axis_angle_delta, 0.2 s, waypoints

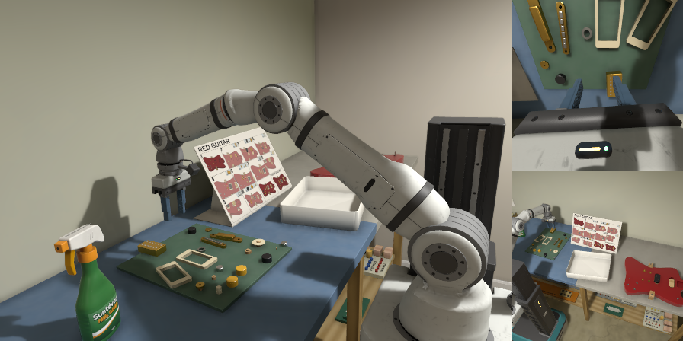R 33 -695 128, 0 -4 -100, 100 7 0, 51. Base. Camera 693 25 501, -81 -53 -26, -53 84 -5

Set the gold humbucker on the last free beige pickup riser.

position: 3.2 -4.4 -2.5; rotation: -1.00 0.10 0.02 0.4
base: 0.0 0.0 0.0
